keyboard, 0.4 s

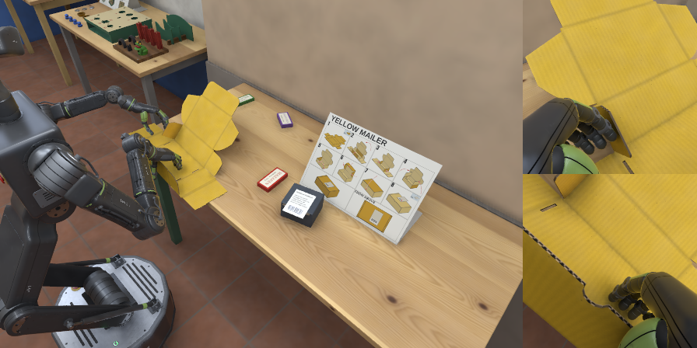R -388 991 1065, -1 100 -4, 67 4 74, 90, tips 15 -8 124, 21 99 125, 3 96 124, -13 91 122, -27 91 108. L -448 936 1266, 32 87 -37, -88 13 -46, 47, tips 15 -16 124, 21 -78 125, 4 -78 125, -13 -78 122, -27 -80 109. Base. Camera 1808, 0 69 72, 100 0 0

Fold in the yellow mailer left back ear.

R> d1 x2 L> a20 r25 s7 k2 q2 z23 thumb 0 13 0 index 0 -14 0 middle 0 -12 0 ring 0 -12 0 little 0 -12 -1
